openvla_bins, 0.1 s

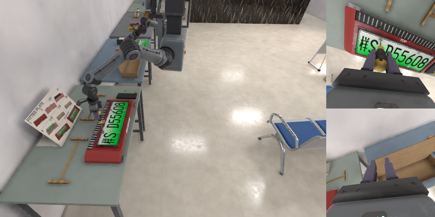R -372 -699 1861, -82 25 51, 27 -63 73, 26. L -441 50 1249, 0 75 66, -14 -65 75, 31. Base. Camera 1100, 1 -76 -66

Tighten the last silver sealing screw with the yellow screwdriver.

128 128 128 128 128 128 70 128 124 124 128 128 128 59 128 128 128
